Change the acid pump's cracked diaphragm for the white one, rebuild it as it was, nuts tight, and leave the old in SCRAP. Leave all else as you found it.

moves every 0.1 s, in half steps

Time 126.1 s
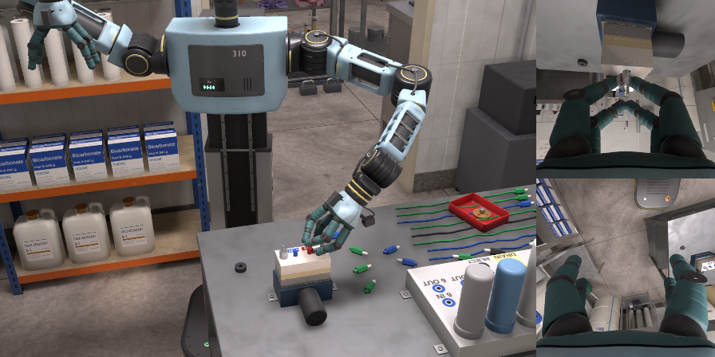C531 R385604561500600500600500497112t519434631i519566631m481566631r481434631e356586622 L521692509434571475535500406012t518512630i519484631m481494628r481507628e585635592

L502484502
L500474502t500494498i500512496m500504499r500497499
L500468502t500496499i500508498m500500501r500501500
L498460504496504500500t500497500i500506499m500499501r500502501
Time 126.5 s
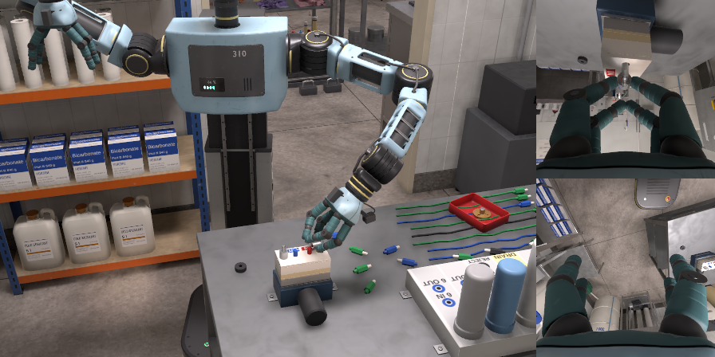C531 R385604561500600500600500497112t519434631i519566631m481566631r481434631e356586622 L521689509434571475535500406012t518512631i519484631m481494629r481507628e586634592

L496456504492510497500t500497499
L493464508473530490500
L495478512453550483500t500496498i500507498e504492504
L497490516437566478500
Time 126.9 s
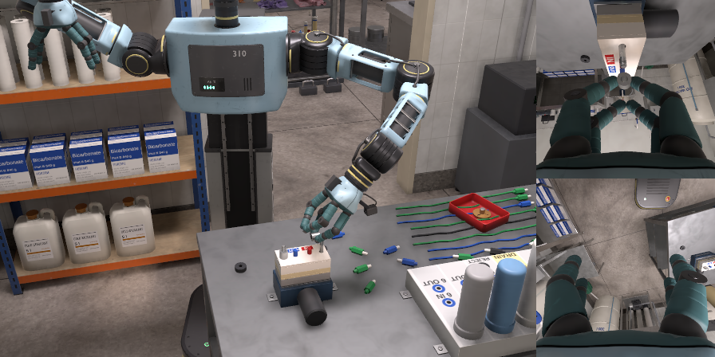C531 R385604561500600500600500497112t519434631i519566631m481566631r481434631e356586622 L520683510434571475521486403013t518513631i519484631m481493629r481509629e586632593

L501498518431574477500t500495498i500508497m500501499r500498499
L501502520430576475500i500510497m500502499r500497499
L503504518430576475500t500494498i500511496m500504498r500496498
L505506514430574475500t500493497i500512495m500504498r500495498
